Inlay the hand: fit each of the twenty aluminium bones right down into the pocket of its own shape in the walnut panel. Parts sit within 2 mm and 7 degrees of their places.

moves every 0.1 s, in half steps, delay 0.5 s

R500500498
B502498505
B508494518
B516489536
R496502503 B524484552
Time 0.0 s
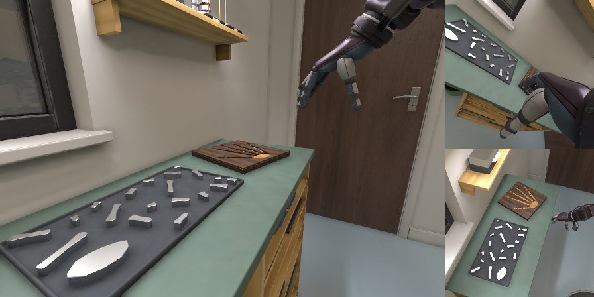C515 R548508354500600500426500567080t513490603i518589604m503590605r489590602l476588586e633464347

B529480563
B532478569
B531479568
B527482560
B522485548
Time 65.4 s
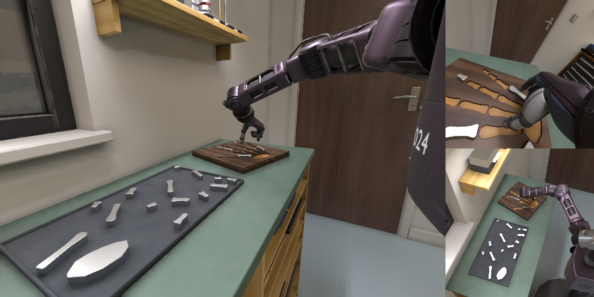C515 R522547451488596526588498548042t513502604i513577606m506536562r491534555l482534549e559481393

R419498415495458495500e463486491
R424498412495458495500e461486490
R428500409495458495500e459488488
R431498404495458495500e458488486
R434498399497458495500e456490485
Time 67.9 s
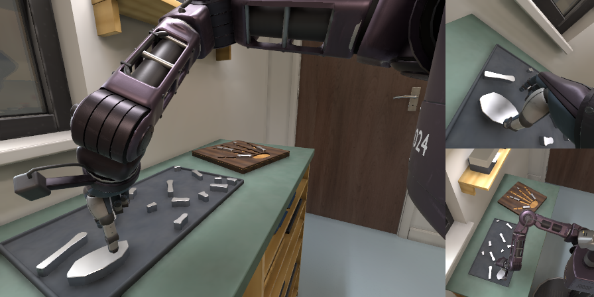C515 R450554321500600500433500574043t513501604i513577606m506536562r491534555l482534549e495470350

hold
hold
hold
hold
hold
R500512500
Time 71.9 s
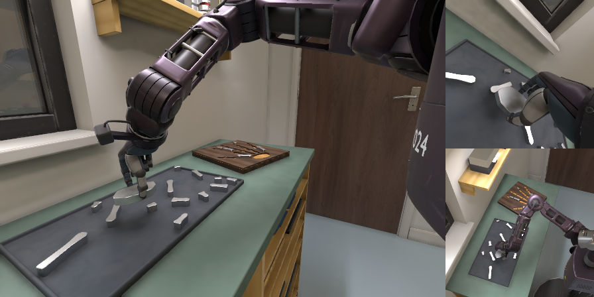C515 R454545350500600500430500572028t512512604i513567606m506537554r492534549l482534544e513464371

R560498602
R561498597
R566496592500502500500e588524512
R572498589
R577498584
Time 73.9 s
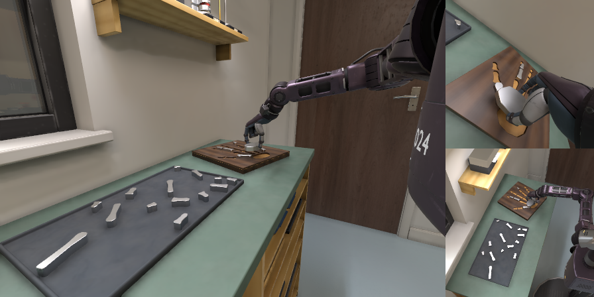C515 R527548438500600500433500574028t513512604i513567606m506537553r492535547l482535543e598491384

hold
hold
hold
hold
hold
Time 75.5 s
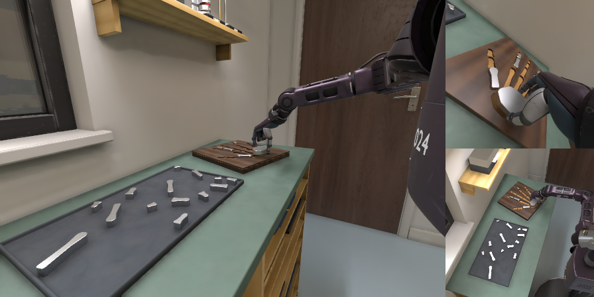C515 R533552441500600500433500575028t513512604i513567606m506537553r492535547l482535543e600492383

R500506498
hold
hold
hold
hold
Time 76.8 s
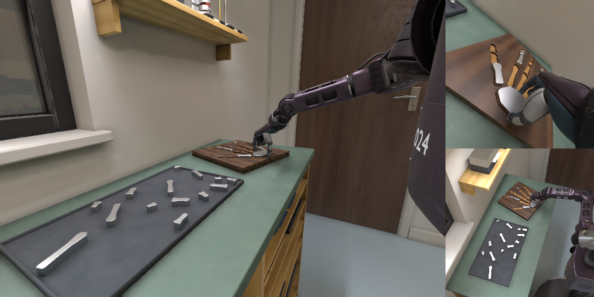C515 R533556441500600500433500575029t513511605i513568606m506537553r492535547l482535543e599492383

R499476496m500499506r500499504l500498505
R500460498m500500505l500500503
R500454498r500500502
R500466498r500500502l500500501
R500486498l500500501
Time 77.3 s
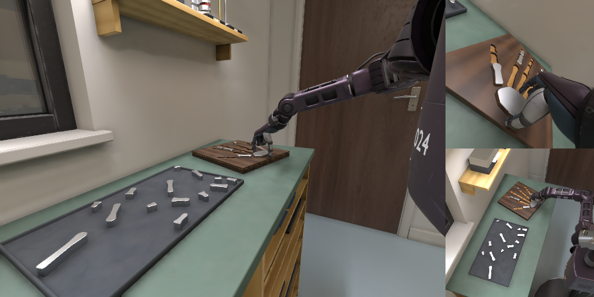C515 R533556441500600500433500575040t512503605i513575606m506537556r492535548l482534545e599492384

Rr500500502
hold
Rr500500502l501499501
R495498495500498500500t500511500i500490500
R488496490500492500500
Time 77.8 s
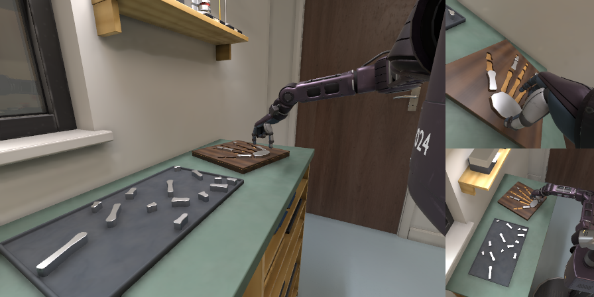C515 R534548440500600501433500575040t512503605i513576606m506537562r492534553l482534549e601492382

R473496477500482500500t500510500i500491500
R455498462500468500500t500508500i500491500
R437498444500456500500t500501500
R421498427500444500500t500501500
R414498414500436500500i500497499
R414500404500432500500t501506499i501494498r500500499l500500499
R420498400498434500500t500504500i500500499r499500500l500501500
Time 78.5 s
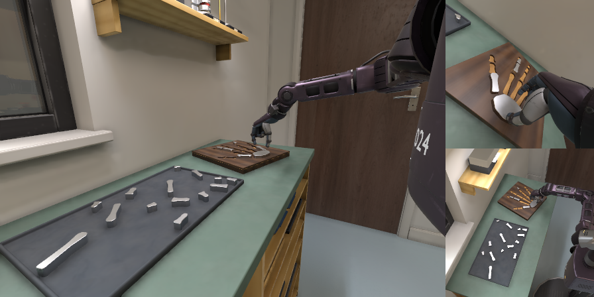C515 R531547439500600500429500571026t513513605i513566606m506537562r492534556l482533550e601492383

R423498394498432500500l500501500
R427498385498432500500l500500501
R429500378500432500500i500501501
R435508375500434500500r501500500
R438520370500434500500
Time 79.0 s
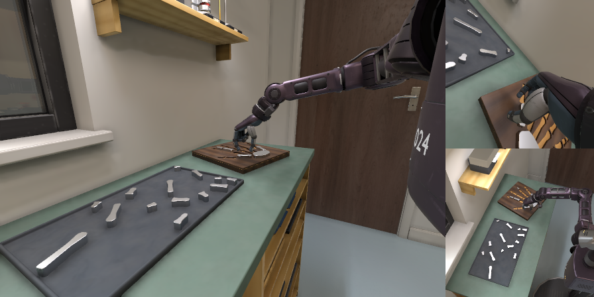C515 R513547420500600501405500530019t513516605i513558605m506537562r492534556l482533550e594489386

R445530375498438500500
R456534389498448500500
R468528415498462500500
R482520444500476500500
R491512467500486500500
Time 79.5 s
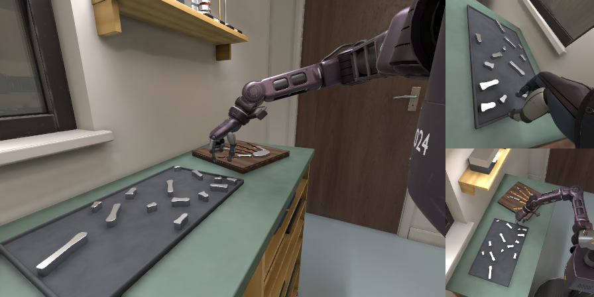C515 R495548392500600501404500472016t513519605i513560605m506537562r491534556l482533551e580486391

hold
hold
R500500498
hold
hold
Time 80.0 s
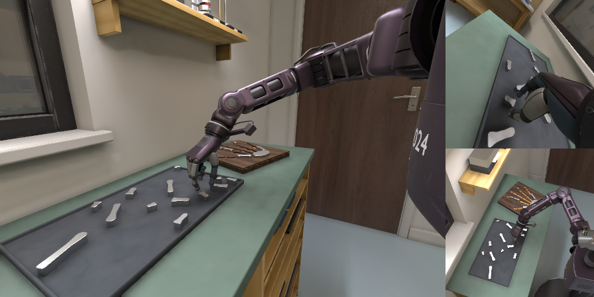C515 R485555368500600500423500436016t513519605i513559606m506537562r492534556l482533551e563487393

hold
hold
hold
R502500500
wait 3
R500510498t500506500i500494500
R502520498
R502520498t500506500i500494500
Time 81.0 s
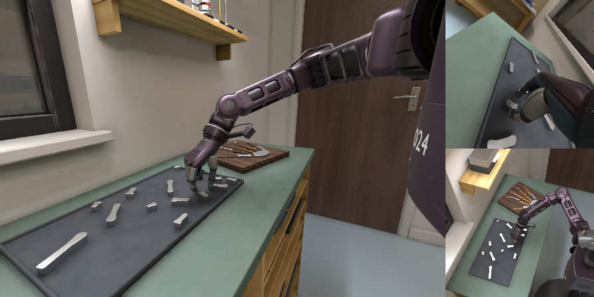C515 R485556366500600500424500435016t513519605i513559606m506537562r492534556l482533551e561488393

R500512498t500506500i500494500
R500506498t500505500i500494500
Rt500505500i501493500
Rt500506500
Rt500505498i501494498r500500499l500500499
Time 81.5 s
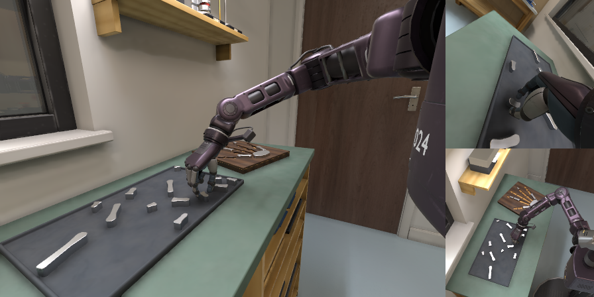C515 R485558366500600500424500434009t513524605i513555606m506537562r492534556l482533551e561488393

Rm500500498r500500498l500500498
R500498498
R500488498i501496498m500500497r500500498l500500498
R500476498
R501468504500504500500
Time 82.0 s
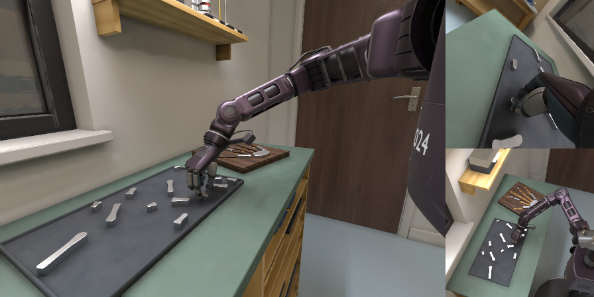C515 R485560366500600500424500435002t513528606i513550607m506537562r492534556l482533551e560489393

R501462512500512500500
R500460529500526500500t501504499r499500499l500501499
R501462545500540500500
R504464560500554500500
R505468573500566500500
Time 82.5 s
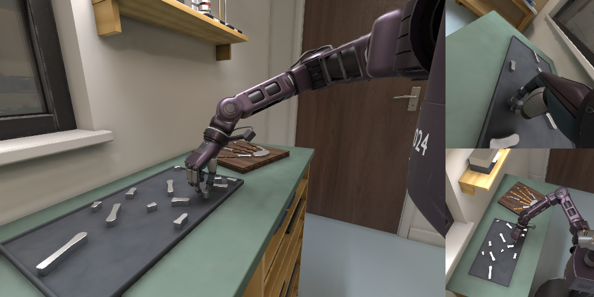C515 R485557366500600500424500435002t512528604i514549605m506537559r492534553l482533548e561489393

R506478576500570500500
R506486578500572500500
R508494576502572500500
R507496574502570500500
R509498572500570500500
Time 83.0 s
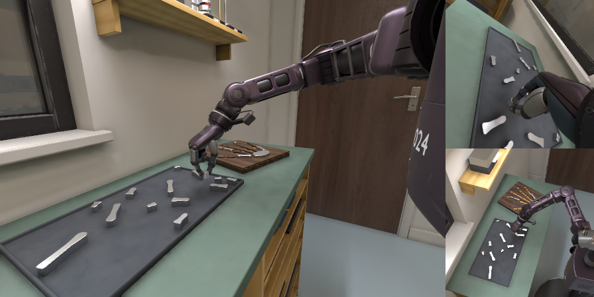C515 R485548377500600500408500462002t513528604i514550605m506537559r491534552l482534547e568486393

R509500574500572500500e496496503
R511500571500572500500e492494502
R511500571502572500500e482496502
R512500567502572500500e480500502
R512498569502572500500e472496502
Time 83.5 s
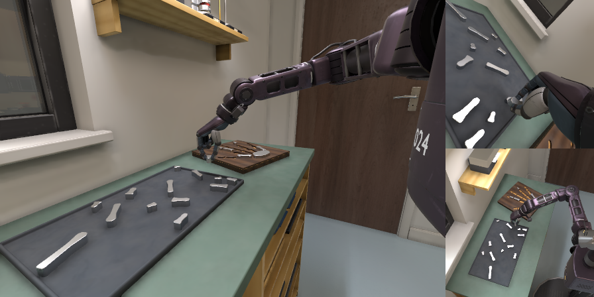C515 R487545397500600500402500522002t513528604i514550605m506537559r491534552l482534547e575486392

R514498567500572500500e466492503
R516500564500570500500
R517504564500572500500
R517508560502568500500
R515520552502560498500
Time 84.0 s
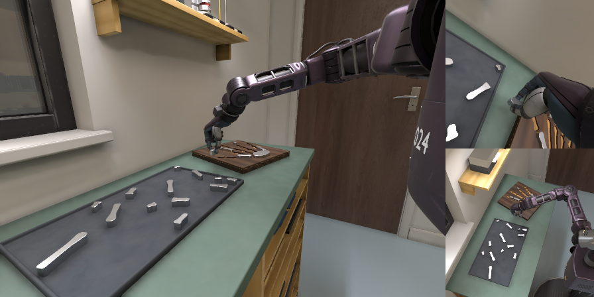C515 R490545415500600500434500575002t513528604i514550605m506537559r491534552l482534547e572485392

R513528540500548498500
R508526527500534500500t502504499i500496499m500500499
R505518513502520500500
R503508504502510500500
R502504500
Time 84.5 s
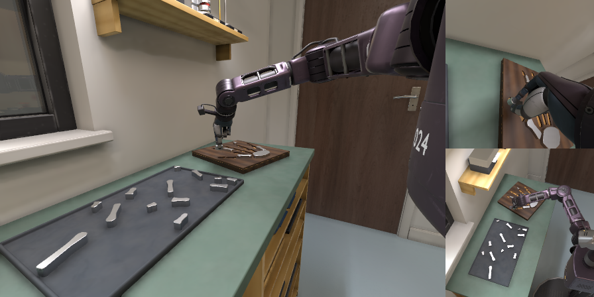C515 R494546432500600500488500599002t513528604i514550605m506537559r491534552l482534547e563484393

hold
hold
hold
hold
hold
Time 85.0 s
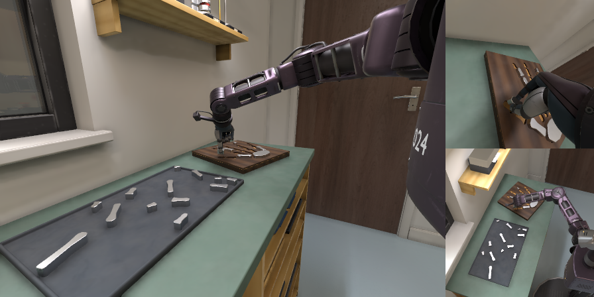C515 R495552437500600500511500599002t514528604i513550605m506537558r491534552l482534547e555487393

R502508498500492498500t499504499
R502516498499484494500
R502520498499486496500
R499514496
R499510496
R500506498
hold
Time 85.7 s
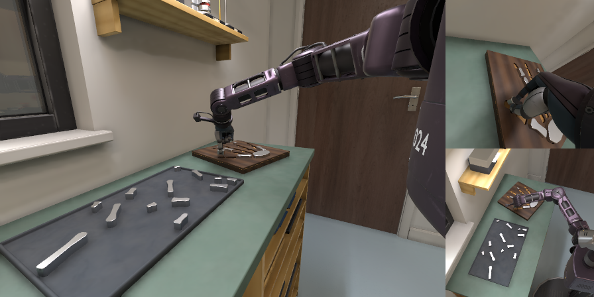C515 R495553437501600500507500600002t514528604i513550605m506537558r491534552l482534547e555487393

R502500498
hold
hold
hold
R500500498t500502500i500498500
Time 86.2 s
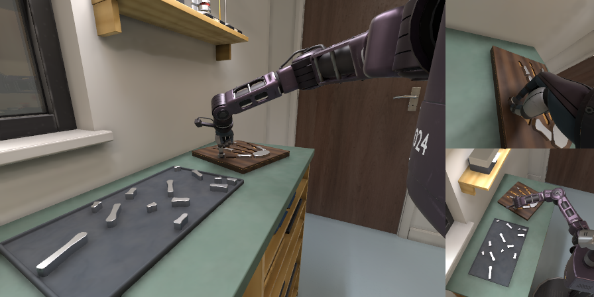C515 R495556437502600499503500600002t513528604i513550605m506537558r491534552l482534547e555488393

Rt500501500i500500501
Rt500498500i500502500
Rt500496500i499505500
R500500498t500491499i500511499m500500501r500500501l500500501
R500496498i500512499m500500502r500500502
R502486498t500495500i500512499m500499503l501499502
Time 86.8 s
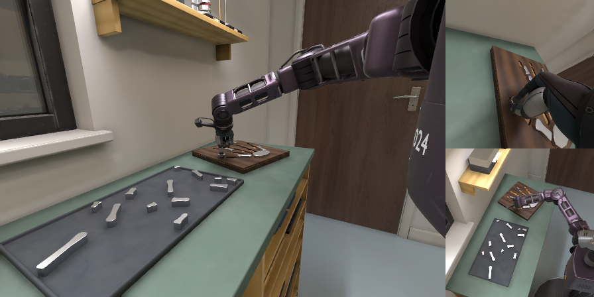C515 R496556437502600500503500600003t513528605i513549605m506537558r491534552l482534547e555488393

R499476496i500504500m499500503r500500502l501499502
R494466491500496500500i500499500
R484462483500488500500i500497501r500500501
R467466468500478500500m500500501r500500501
R449472453500466500500
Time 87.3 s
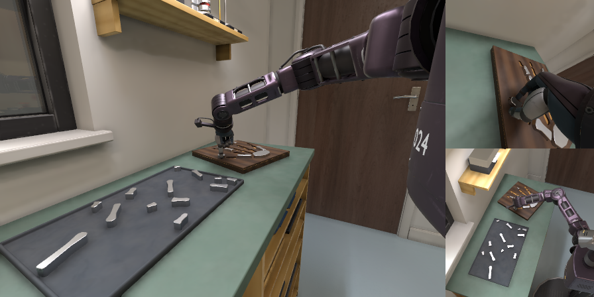C515 R495556437502600499503500600014t513521604i513558605m506537559r491534553l481534548e555488393

R431484433500452500500
R422494418500444500500
R420500411500440502500
R421498408500438502500
R425498405500438502500
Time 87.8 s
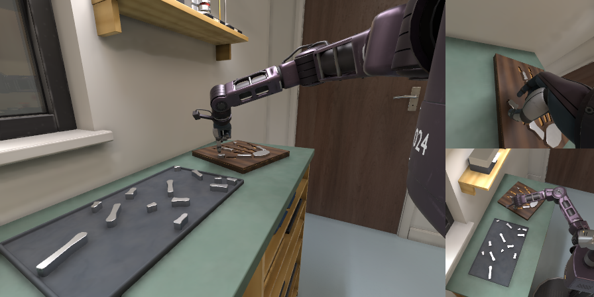C515 R492549434502600500495501600017t513519605i513561605m505537562r491534555l482533550e556486393

R428498403498440500500
R432498398498440500500
R433500396498438500500
R437500395498438502500
R441498394498440502500
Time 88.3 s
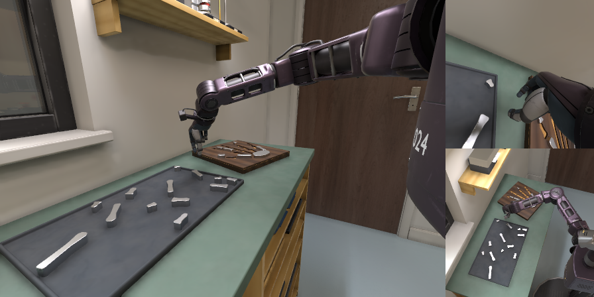C515 R474547415502600501450500587017t513519605i513560606m505536562r491534555l482533550e551486392

R444498389498440502500
R448502388498440500500
R451514384498438500500
R455526385498440500500
R462532398500448500500e432476467
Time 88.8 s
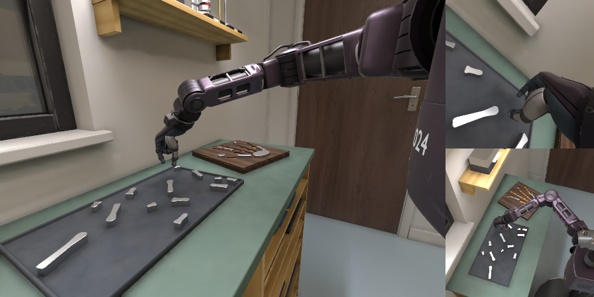C515 R457547390501600501413500550017t513519605i513560606m505536562r491534555l482533550e542487390

R472530416500460500500e438472468
R482522443500472502500
R492518463498482500500
R497508484
R499502494
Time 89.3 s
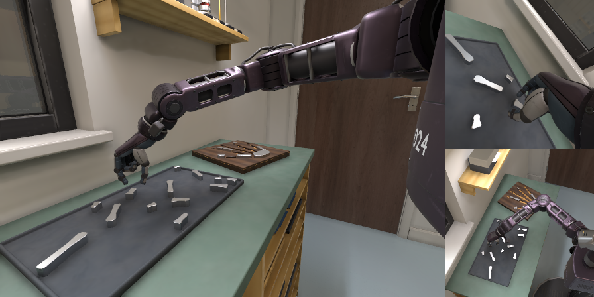C515 R444550362500600500400500499017t513519605i513560606m505536562r491534555l482533550e528489385

hold
hold
hold
R502510498t500505500i500494500
R502520498
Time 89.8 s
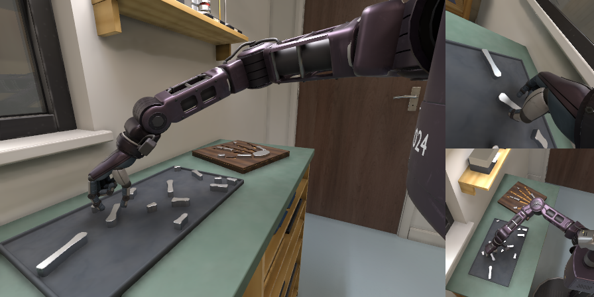C515 R439556348500600500403500476017t513519605i513560606m505536562r491534555l482533550e519487380

R502522498t500505500i500494500
R500514498t500505500i500494500
Ri500494500
Rt499505500i500494500
R502498498t500505500i501493500
Rt500503500
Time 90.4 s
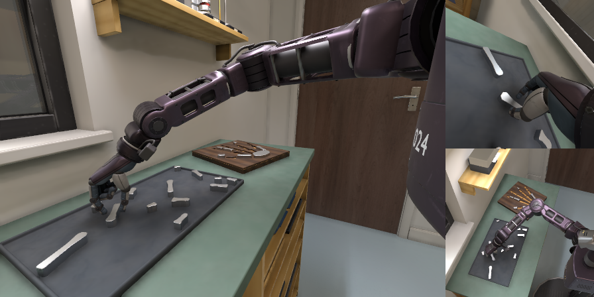C515 R439558348500600499403500476012t513522605i513556606m505536562r491534555l482533550e518488379

Rt500505498i501494497m500500499r500500499
R502498498i501494497m500500498r500500498l500500498
R502488498m500500497
R502476500t501505499i501496499r500500497
R504466507500504500500t501505499m500500497l500501498
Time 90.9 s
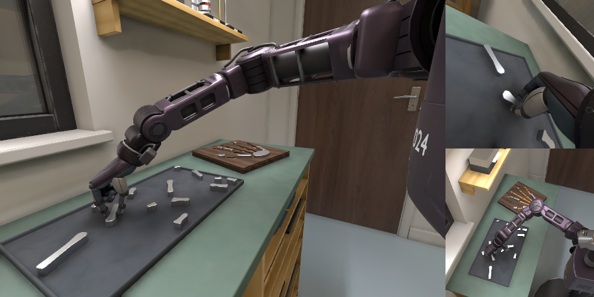C515 R439560348500600500403500476003t513527605i513549607m505536562r491534555l482533550e518490379

R510462518500512500500
R519460543500526500500
R530460567502540500500e544474525
R542464591502554500500e560476530
R551468606500564500500e566486531
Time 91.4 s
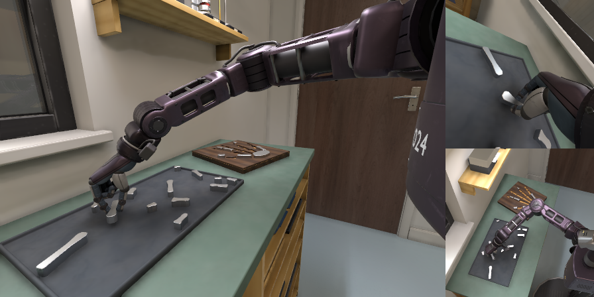C515 R439557349500600500403500476003t512527605i514548606m505537559r491534553l482533548e518488379

R556478611500568500500e565494527
R558486609500570500500e560498522
R561494606502570500500e555498517
R563496603502570500500
R568500602502570498500
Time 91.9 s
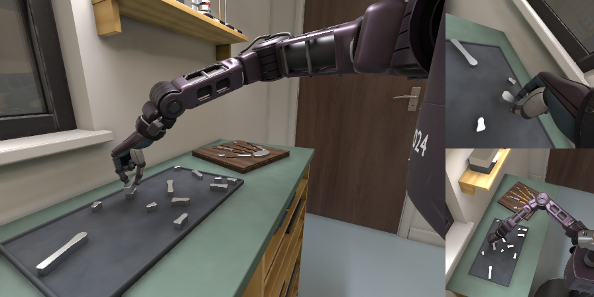C515 R446548365500600500400500508002t513527605i514548606m505537558r491534552l482534546e528483385

R570498598500570498500
R571498595500570500500
R573498593502570500500e532502506
R578500590502570500500t502505499i500495498r500501499e527500504
R579500586502570498500e519498502
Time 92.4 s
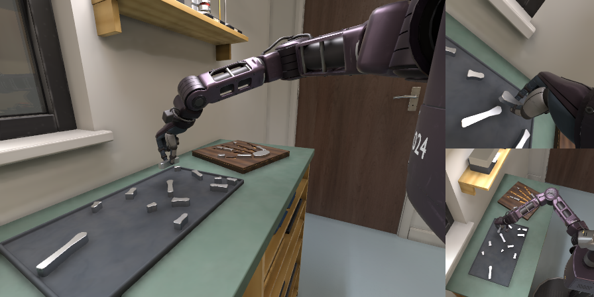C515 R461545392500600500423500563002t513527605i514548606m505537558r491534552l482534546e542482390

R581500583500570498500e519502502
R582498581500570500500e513498501
R586498578500568500500e506488501
R587498576502568500500e502484500
R589496573502570498500e498492498
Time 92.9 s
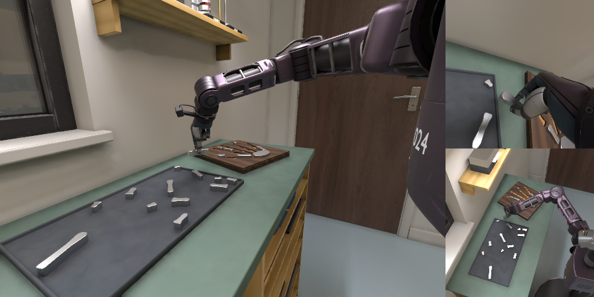C515 R479545417500600500473500596002t513527605i514548606m505537558r491534551l482534546e551483392

R592498571502570498500e493492497
R596502566500570500500e485496499
R597506563502568500500e479502498
R586518551502560500500e471518500
R567526539502546498500
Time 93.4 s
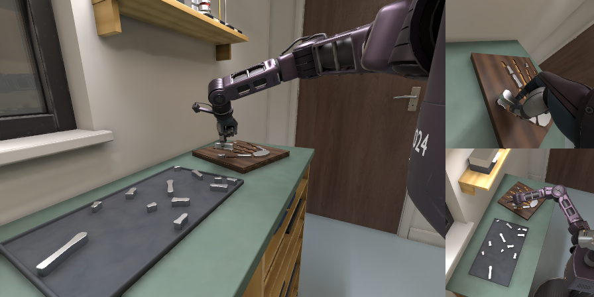C515 R500545438499600500533501594002t514527605i513548605m505537558r492535551l482534546e555482393

R546526525500532498500
R527518513500518500500
R513508503502508500500t500505499
R506502501502504500500
hold
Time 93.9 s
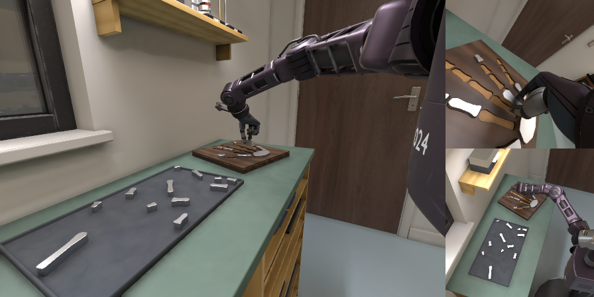C515 R523548454499600500579501562002t514527605i513548605m505537558r492535551l482534546e551482392

R502498498
hold
hold
hold
hold
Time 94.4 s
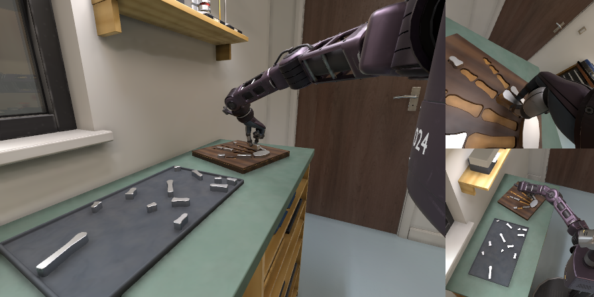C515 R528552457500600500586500551003t514527605i513548605m505537558r492535551l482534546e547487392

hold
Rt499505498
R501498496
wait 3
R502506498499494504500
R502514498495490507500
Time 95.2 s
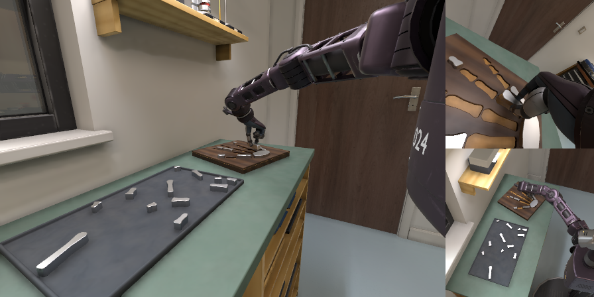C515 R528552457500600500586500551002t513527605i513548605m505537558r492535551l482534546e547487392

R504518497497490505500
R502514498498496502500
R502510498
R499506496
hold
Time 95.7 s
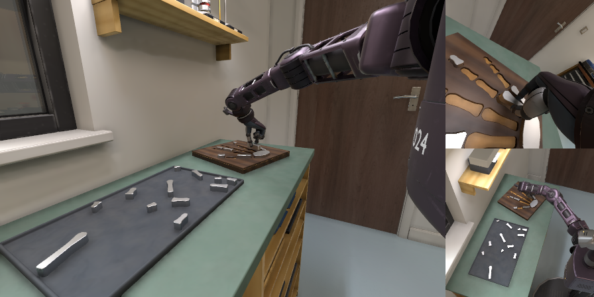C515 R528553457498600499585502553002t513527604i513548605m505537558r492535551l482534546e548487392

hold
hold
hold
hold
R500498498
